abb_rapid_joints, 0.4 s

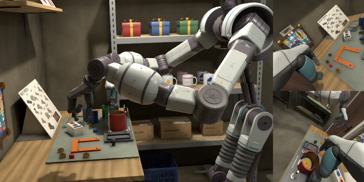R joints 59 41 -49 99 82 -73 -38, 653 -110 170, 0 0 -100, 16 99 0, 67, tips 21 -2 154, 22 117 156, 8 55 93. L joints 55 41 -30 90 55 -73 -2, 795 294 218, 0 0 -100, -90 44 0, 14, tips 21 -34 153, 23 -83 155, 9 -54 92. Torso joints 546. Base. Camera 656 1652 623, -7 -97 -22, -100 8 -3
T_ROB_R: MoveAbsJ [58.8,40.6,-49.3,98.7,82.1,-73.1,-38.5], vmax, fine, tool0;
T_ROB_R: g_MoveTo 67.3;
T_ROB_R: Set_thumb [21.5,-2.0,153.7];
T_ROB_R: Set_index [21.8,116.7,156.4];
T_ROB_R: Set_middle [8.2,54.7,92.8];
T_ROB_L: MoveAbsJ [55.1,40.5,-30.3,89.9,54.7,-73.2,-1.8], vmax, fine, tool0;
T_ROB_L: g_MoveTo 14.3;
T_ROB_L: Set_thumb [21.5,-33.7,153.0];
T_ROB_L: Set_index [22.9,-82.7,154.9];
T_ROB_L: Set_middle [8.5,-54.2,92.5];
Set_torso [546.3];
Set_base [0.0,0.0,0.0];

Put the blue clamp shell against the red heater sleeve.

T_ROB_R: MoveAbsJ [56.0,44.5,-46.1,103.0,68.7,-66.8,-10.8], vmax, fine, tool0;
T_ROB_R: g_MoveTo 58.1;
T_ROB_R: Set_thumb [21.5,5.5,153.3];
T_ROB_R: Set_index [21.9,110.8,155.0];
T_ROB_R: Set_middle [8.0,54.2,92.8];
T_ROB_L: Set_thumb [21.4,-33.8,153.0];
T_ROB_L: Set_index [22.8,-82.6,154.8];
T_ROB_L: Set_middle [8.4,-54.5,92.1];
Set_base [0.0,0.1,0.0];
